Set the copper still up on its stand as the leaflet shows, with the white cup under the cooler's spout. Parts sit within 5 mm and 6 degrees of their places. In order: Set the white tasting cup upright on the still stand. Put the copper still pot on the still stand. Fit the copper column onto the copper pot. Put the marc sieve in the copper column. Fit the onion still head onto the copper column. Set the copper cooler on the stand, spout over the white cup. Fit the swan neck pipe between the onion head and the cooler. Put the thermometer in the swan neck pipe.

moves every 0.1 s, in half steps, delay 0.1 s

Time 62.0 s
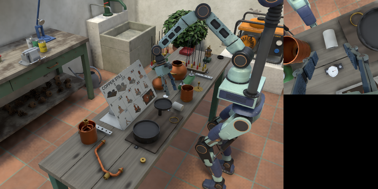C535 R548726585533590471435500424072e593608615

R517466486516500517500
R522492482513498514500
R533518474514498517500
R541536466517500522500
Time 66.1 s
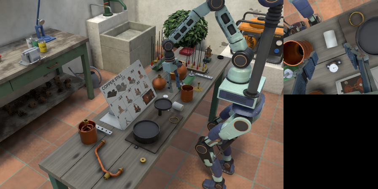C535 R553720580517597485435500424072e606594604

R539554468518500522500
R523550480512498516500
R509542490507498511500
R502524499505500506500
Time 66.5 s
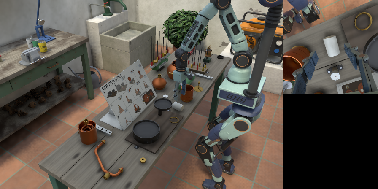C535 R561731573502600499435500424072e608590593

hold
hold
hold
R495488511497500497500
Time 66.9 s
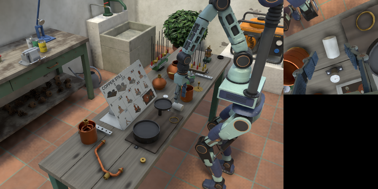C535 R561734573499600501435500424072e607590591

R490476520492500491500
R484466526487500486500
R476458526485500481500
R463456533480500477500
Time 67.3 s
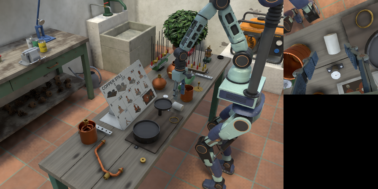C535 R559729577505600496435500424072e608591597

R451466538478502475500
R449484537478502475500
R456504529480500475500
R475532515482500478500e440576549
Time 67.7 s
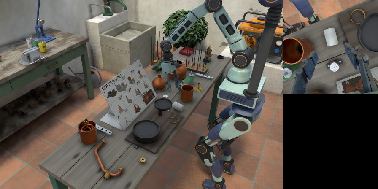C535 R550722584523595480435500424072e601599609

R491554502483500480500e446578542
R502558494486502483500e455568531
R505546489491500489500e470548518
R506526493495500494500
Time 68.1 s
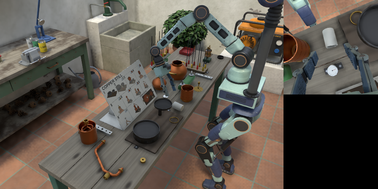C535 R547731586537587468434500425072e589615618

hold
R500500500
hold
hold
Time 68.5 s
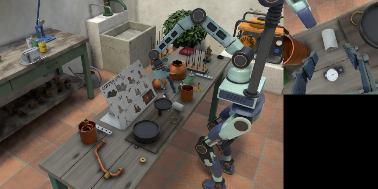C535 R548734585540585466434500425072e587619620

hold
R500490500501500502500
R500476500505500506500
R502460501509500511500
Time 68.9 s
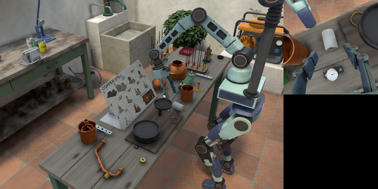C535 R548733585538586467434500425072e588618619

R502446499513500514500
R507438496516500517500
R511442491517498520500
R517466484514498517500
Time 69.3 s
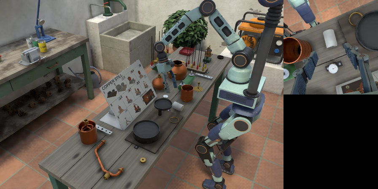C535 R549721584527593476434500425072e597605613

R525494480513500514500
R533520474514500517500
R541534466519500520500
R542546464520498523500
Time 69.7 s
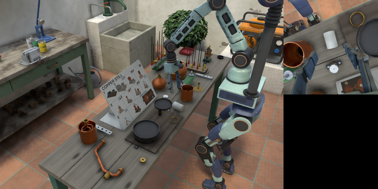C535 R555721579515598487435500424072e607594605

R537554467518498522500
R523550480514500517500
R509540492507500511500
R502524499503500505500
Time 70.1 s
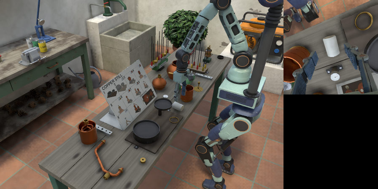C535 R561732573501600500435500424072e608590593

hold
hold
hold
R495488509497500495500
R490476520494500492500
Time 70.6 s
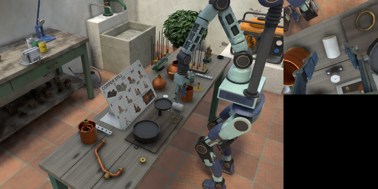C535 R561734573499600500435500424072e607590591

R484464525489500486500
R477456527485500481500
R463456533480500475500e480530567
R451464538478500475500
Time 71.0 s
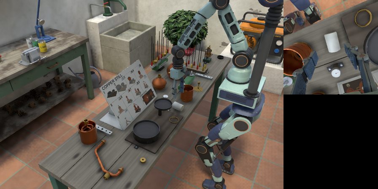C535 R558726578509599493435500424072e608591600

R447482537478502475500
R456504529480502475500
R475534513483500478500
R491554502483500480500
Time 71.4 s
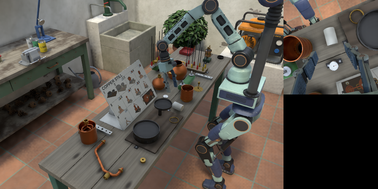C535 R548722586527593477435500424072e598603613

R502556492486500483500
R507548490491500489500
R506528493495500494500
hold
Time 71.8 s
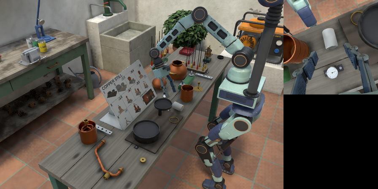C535 R548733585539586467435501424072e588617619

R500500500
hold
hold
hold
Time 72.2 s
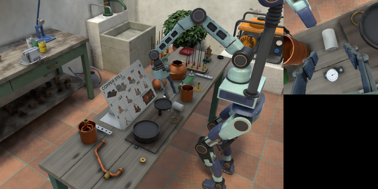C535 R548734585540586467435501424072e587618619

R500490500501500502500
R500476500505500506500
R500460500508500509500
R502448499511500514500
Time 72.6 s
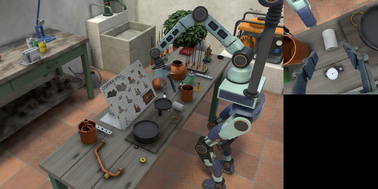C535 R548731585537588469435501424072e589615618

R507438496515500519500e557428471
R513440491517500520500
R517464486514500517500
R521494479513500514500
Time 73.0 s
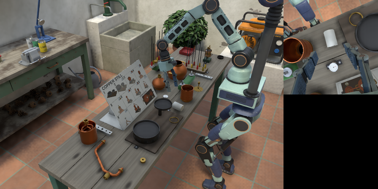C535 R550718583524595479435500424072e600601611

R531520474514500517500
R539536466517500520500
R541546466520500523500
R536552469518500522500
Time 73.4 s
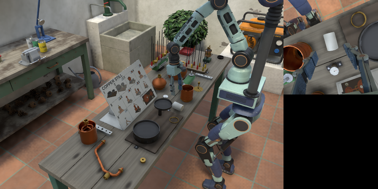C535 R557724577511599491435500424072e608592602

R525550478514500517500
R509540490507500511500
R501524496
R500508500
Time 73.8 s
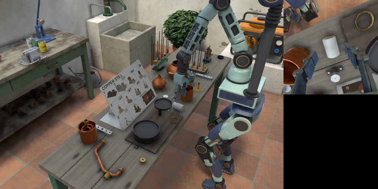C535 R561733573500600500435500424072e607590592

hold
hold
R495488509497498495500
R490476520494498492500
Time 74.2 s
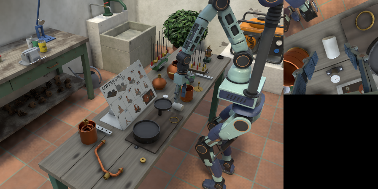C535 R561734573500600500435500424072e607591592

R483464528489500486500
R479456527487500481500
R463456533480500477500
R449464539477500472500
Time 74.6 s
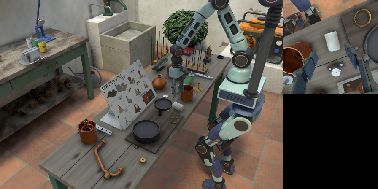C535 R557725579511599491435501424072e608591600

R449484537478500475500e447562566
R459504527482500478500e444568556
R475532515483500478500
R489554501483500480500
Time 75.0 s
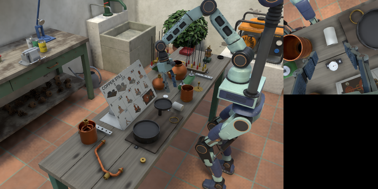C535 R547723586529592475435500424072e598603614

R502558492486500483500
R509546492491502489500
R506526493495502494500
hold
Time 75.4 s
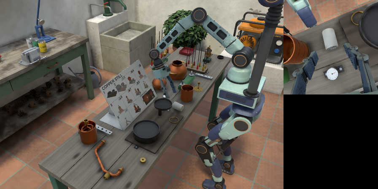C535 R548734585540586467435501424072e588618620

hold
hold
R500490500501500502500
R500476500505500506500
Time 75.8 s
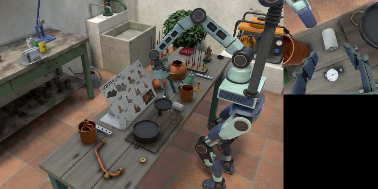C535 R548734585539586467435501424072e587619620

R500458500509500511500
R502448499513500514500
R508440494516498517500
R511442491517498520500
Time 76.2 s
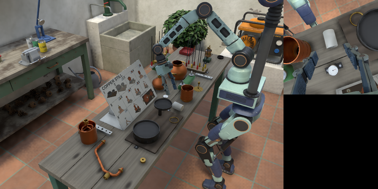C535 R548725585531591473435500424072e594609616

R517464486514500517500
R522494482511500514500
R531518472514500517500
R542534464519500520500
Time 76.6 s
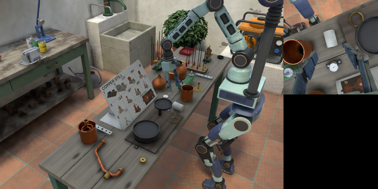C535 R552719581519597484435500424072e605596607

R542546464520500523500
R536554469518498522500
R523548480512498516500
R509540490507500511500e485506479
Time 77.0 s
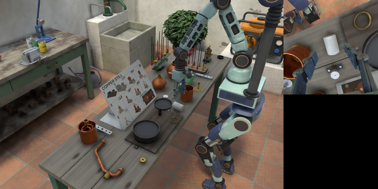C535 R561729574503600498436501424072e609590595

R502524499
hold
hold
R497490510497500497500
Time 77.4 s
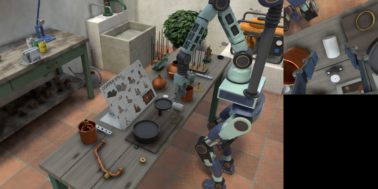C535 R561733573500600501435500424072e607591592

R490478520494500492500
R484466526489500486500
R476456526485500481500
R461456532480500477500
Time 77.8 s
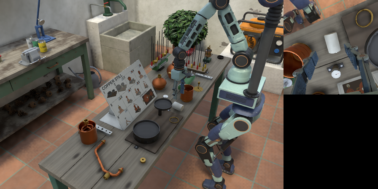C535 R559728578507600495435501424072e608591598

R451464538476500474500
R449484537478502475500
R456504529482502478500
R473532515483500478500
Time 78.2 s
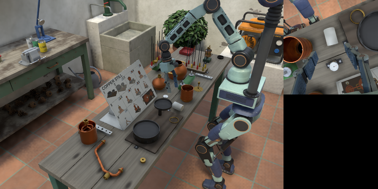C535 R549722585524595479435500424072e602600611

R491554503483500478500
R502558492486500483500
R507548490489500488500
R506526493
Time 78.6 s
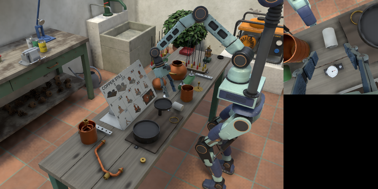C535 R547732585538587468435500424072e590615619

hold
hold
hold
R498490499501500502500e507492504
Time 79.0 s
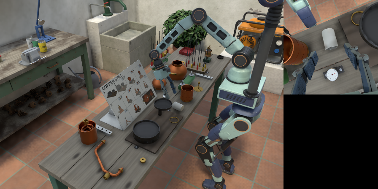C535 R548734585539586467435500424072e588618620

R500476500505500506500
R502460499508500509500
R503448497511500512500
R506440495516500517500
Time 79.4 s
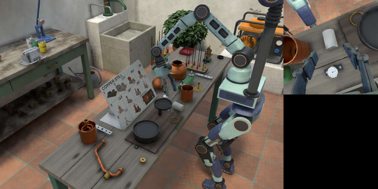C535 R548728585535589470435500424072e591613619

R511440491517500520500
R517462486516500517500
R522492482513500514500
R531520474514498517500
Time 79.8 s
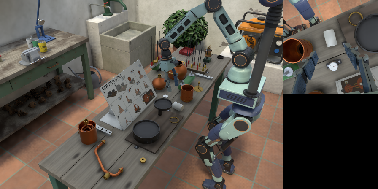C535 R551718582522596482434500424072e603598610

R541536466517498520500
R542546462518500522500
R537552467518500522500
R525550480514500517500
